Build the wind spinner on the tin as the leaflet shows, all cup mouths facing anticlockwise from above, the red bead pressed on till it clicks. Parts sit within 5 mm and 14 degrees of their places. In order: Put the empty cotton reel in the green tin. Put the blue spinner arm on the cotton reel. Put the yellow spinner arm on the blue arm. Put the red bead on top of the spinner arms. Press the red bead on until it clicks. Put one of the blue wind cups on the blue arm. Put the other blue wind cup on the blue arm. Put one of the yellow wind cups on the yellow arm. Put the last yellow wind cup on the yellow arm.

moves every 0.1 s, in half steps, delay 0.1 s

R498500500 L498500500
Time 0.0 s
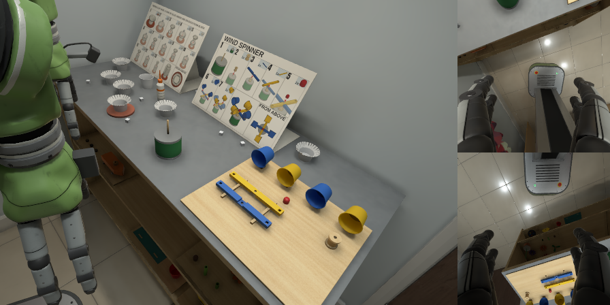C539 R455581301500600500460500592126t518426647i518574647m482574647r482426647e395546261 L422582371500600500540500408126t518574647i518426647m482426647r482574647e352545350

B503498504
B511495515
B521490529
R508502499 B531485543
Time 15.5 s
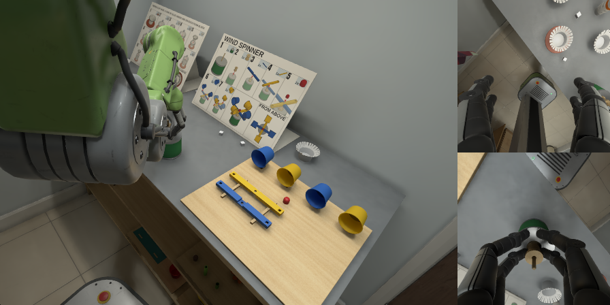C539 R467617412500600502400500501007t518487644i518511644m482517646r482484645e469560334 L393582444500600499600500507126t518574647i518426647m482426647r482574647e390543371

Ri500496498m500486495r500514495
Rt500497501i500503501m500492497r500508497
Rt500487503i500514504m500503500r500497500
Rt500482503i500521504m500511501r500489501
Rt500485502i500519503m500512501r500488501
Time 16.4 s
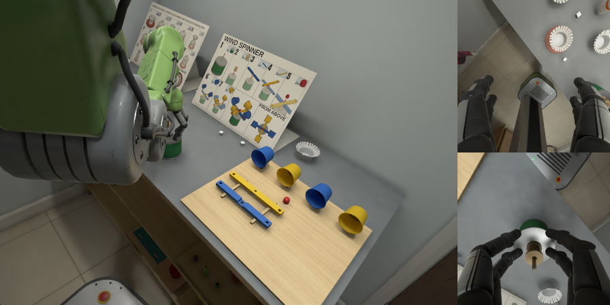C539 R467617412500600502400500501039t518472646i518528646m482529647r482472647e469560334 L393582444500600499600500507126t518574647i518426647m482426647r482574647e390543371

R500476498
R501456496
R503430492
R513416486500498500500
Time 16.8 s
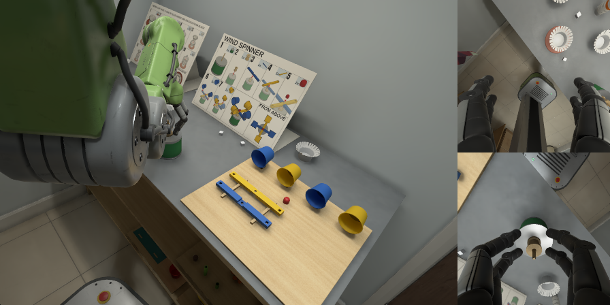C539 R467610412500600502400500501040t518472646i518528647m482528646r482472647e469559334 L393582444500600499600500507126t518574647i518426647m482426647r482574647e390543371

R541434465500486500500
R570466439498476500500
R584488428498472500500
R588498426498470500500
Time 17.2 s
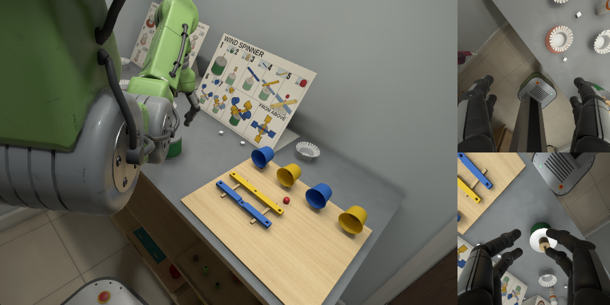C539 R478599403499600503401500489040t518472646i518528647m482528646r482472647e471556329 L393582444500600499600500507126t518574647i518426647m482426647r482574647e390543371

R586502426496468499500
R586506428496468497500
R584510428498470498500
R584512428498470500500
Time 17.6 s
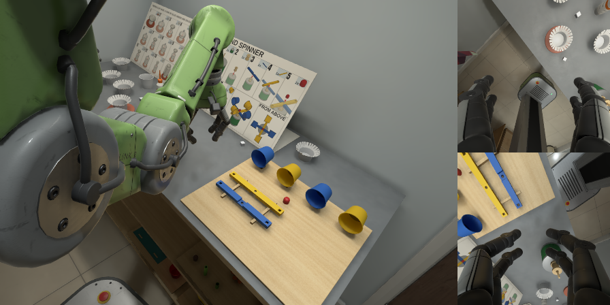C539 R496599388499600502406500466040t518472646i518528647m482528646r482472647e475556316 L393582444500600499600500507126t518574647i518426647m482426647r482574647e390543371

R584518428496470497500
R582526429498470498500
R577542432498468498500
R570556439498470498500e500502480 Le500502500
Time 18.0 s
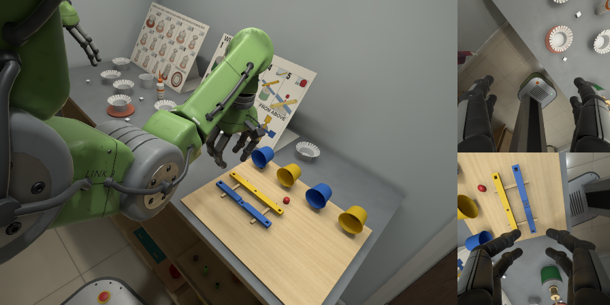C539 R514604373499600501416500446040t518472646i518528647m482528646r482472647e476556308 L393581444500600499600500507126t518574647i518426647m482426647r482574647e390543371

R550570456498472498500
R529576473498476498500
R513566484500486498500
R505546493
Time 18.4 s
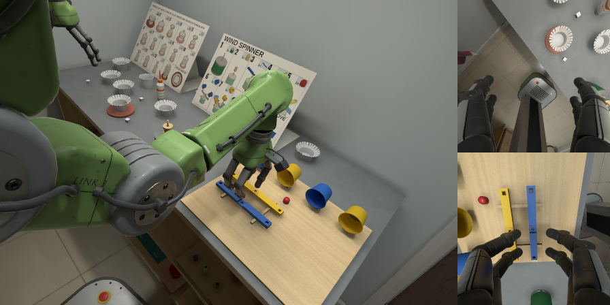C539 R524619365499600500428499431040t518472646i518528647m482528646r482472647e476558305 L393581444500600499600500507126t518574647i518426647m482426647r482574647e390544371

R500524498
R498506498
R498500498
hold
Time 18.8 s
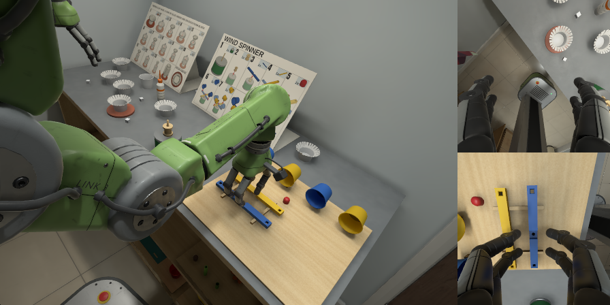C539 R524623364500600500428500431040t518472646i518528647m482528646r482472647e475560305 L393581444500600499600500507126t518574647i518426647m482426647r482574647e390544371

hold
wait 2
R500522500t500501500i500499500m500499500r500501500
R500544502498500500500t500507498i500489497m500490498r500512497
R500546500t500502500i500498500m500498500r500503500
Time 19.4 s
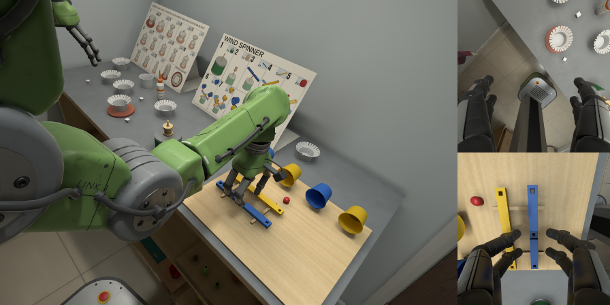C539 R524625365500600500428500431040t518472646i518528647m482528646r482472647e476561305 L393581444500600499600500507126t518574647i518426647m482426647r482574647e390544371

R500534498t500504500i500494499m500494499r500507499
R500518498t500512496i500483494m500483494r500517494
Rt500501500i500497500m500497500r500502500
Rt500496501i500506502m500506502r500493502
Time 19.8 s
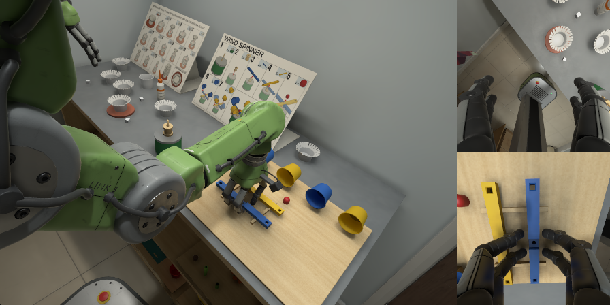C539 R524633365500600499428499430021t518480645i518518644m482518644r482483645e476563306 L393582444500600499600500507126t518574647i518426647m482426647r482574647e390544371

Rt500493503i500511504m500510504r500489503
Rt500497501i500506501m500506501r500494501
Ri500502500m500502500
hold
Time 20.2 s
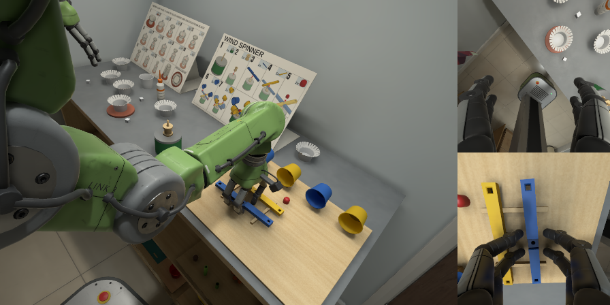C539 R524633365500600499428500431032t518476647i518524647m482525647r482476647e476563306 L393581444500600499600500507126t518574647i518426647m482426647r482574647e390544371

Rm500499500
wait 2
Rt500505500i500496500m500495500r500505500
hold
Rt500505500i500496500m500495500r500505500
Rt500505500i500496500m500495500r500505500
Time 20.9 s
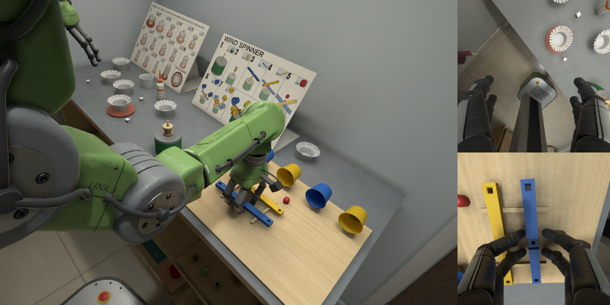C539 R524633365500600499428500431025t518480646i518521646m482520646r482480647e476563306 L393581444500600499600500507126t518574647i518426647m482426647r482574647e390544371

Rt500505500i500496500m500495500r500505500
Rt500505500i500496500m500495500r500505500
Rt500505500i500496500m500495500r500505500
Rt500501499i500499499m500498499r500502499
R498500498t500505498i500492497m500492497r500508497
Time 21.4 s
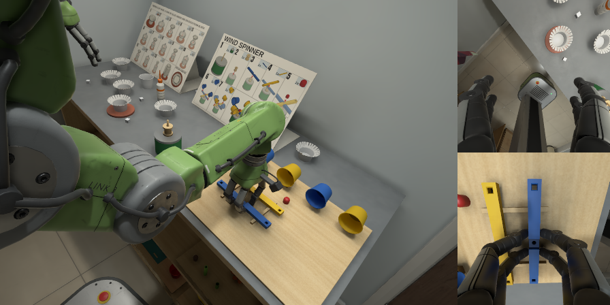C539 R524633365500600500428500430015t518486647i518517647m482516647r482484647e476563306 L393581444500600499600500507126t518574647i518426647m482426647r482574647e390544371

Rt500509496i500486495m500486494r500514494
Rt500511496i500484494m500483493r500517493
Rt500511495
R500494498
R500484498
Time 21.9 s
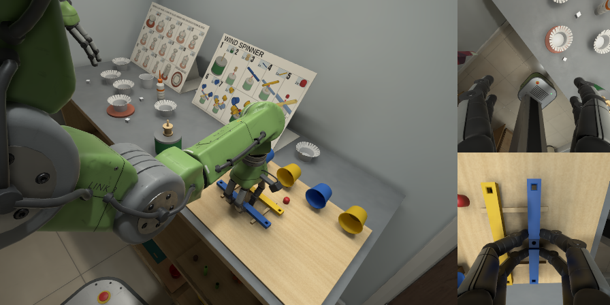C539 R524633365500600499428500431013t518487646i518515646m482514646r482486646e476563305 L393581444500600499600500507126t518574647i518426647m482426647r482574647e390544371

R498478498
R498476498
R500480500
hold
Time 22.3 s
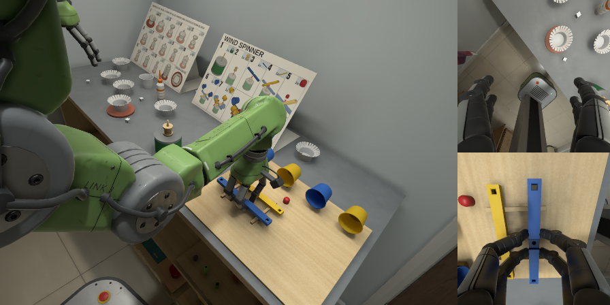C539 R524629365500600500428500431013t518487646i518516646m482514646r482486646e476562305 L393581444500600499600500507126t518574647i518426647m482426647r482574647e390544371

hold
hold
R498474500500506500500
R493446503500514500500
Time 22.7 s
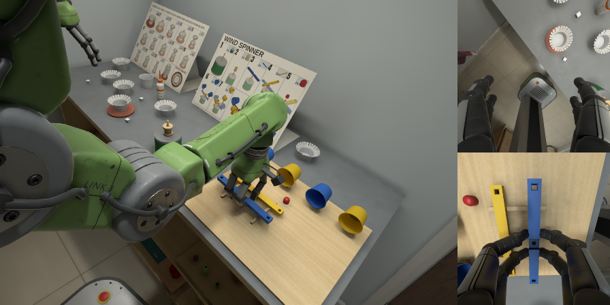C539 R524628365500600499428499431013t518487646i518516646m482514646r482486646e476561305 L393582444500600499600500507126t518574647i518426647m482426647r482574647e390544371

R486426512500524500500
R478420520500530500500
R465422534500534500500
R455432547500536500500
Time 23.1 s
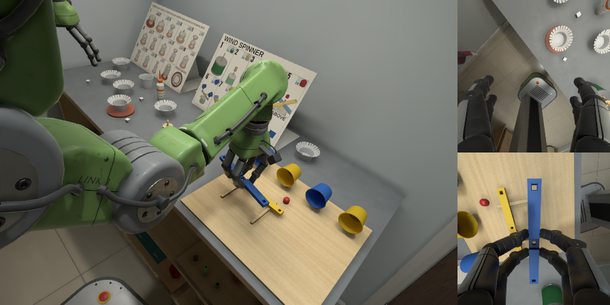C539 R520611369501600500416501446013t518487646i518516646m482514646r482486646e476558306 L393581444500600499600500507126t518574647i518426647m482426647r482574647e390544371

R447448558500538502500
R442462563500536502500
R440474564500536502500
R436482566500536500500
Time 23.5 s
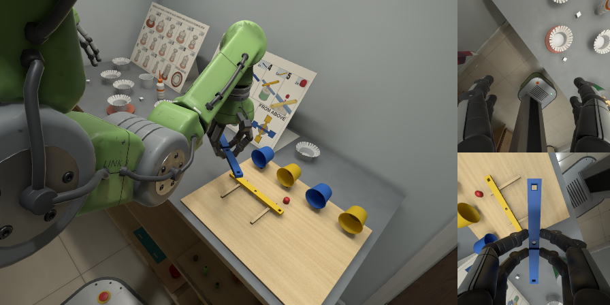C539 R509601382501600500404500471013t518487646i518516646m482514646r482486646e477555312 L393582444500600499600500507126t518574647i518426647m482426647r482574647e390544371

R435488568502536500500
R435492568502536500500
R435494568502536502500
R435496568502536502500
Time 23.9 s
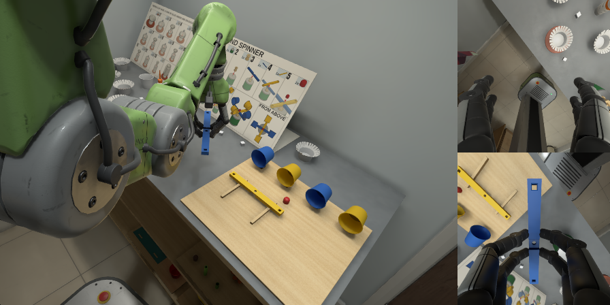C539 R495599397501600499400501499013t518487646i518516646m482514646r482486646e476555323 L393581444500600499600500507126t518574647i518426647m482426647r482574647e390544371

R437498568502536500500
R437498568502536500500
R438498564504534501500
R443502557504532501500
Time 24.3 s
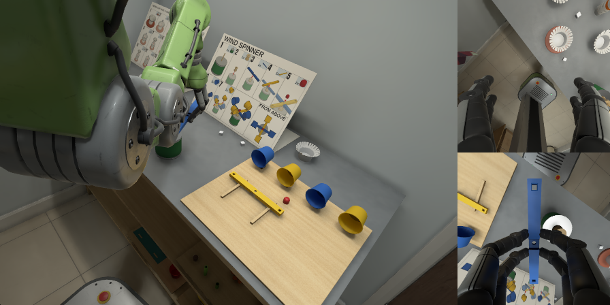C539 R481599413501600499404501526013t518487646i518516646m482514646r482486646e474554337 L393582444500600499600500507126t518574647i518426647m482426647r482574647e390544371

R462514540502520500500
R482522519502508502500
R495516503
hold
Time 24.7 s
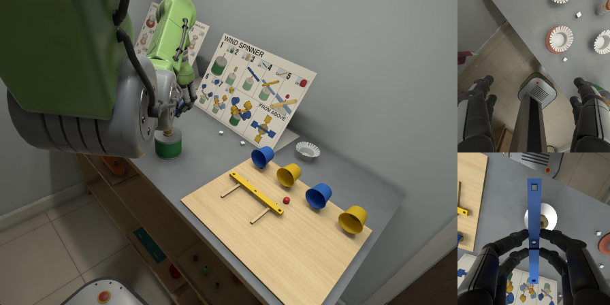C539 R473602421500600499408501539013t518487646i518516646m482514646r482486646e471553345 L393582444500600499600500507126t518574647i518426647m482426647r482574647e390544371

hold
hold
hold
hold
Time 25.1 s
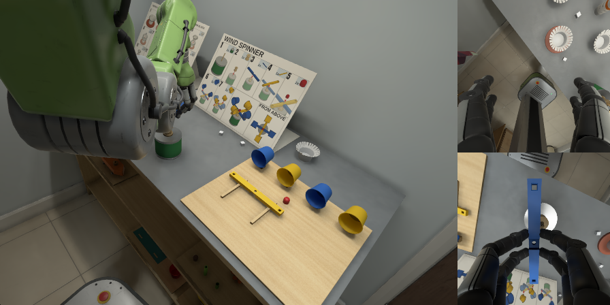C539 R473602421500600500408500538013t518487646i518516646m482514646r482486646e471553345 L393581444500600499600500507126t518574647i518426647m482426647r482574647e390544371

hold
hold
R482502487
R465508478502500500500
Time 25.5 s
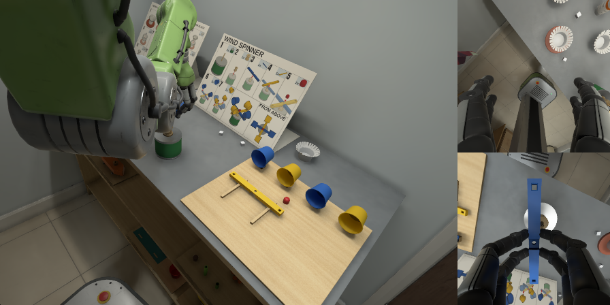C539 R473602421500600500408500539013t518487646i518516646m482514646r482486646e471553345 L393582444500600499600500507126t518574647i518426647m482426647r482574647e390544371

R469514478
R482518487
R493518495
R500520498
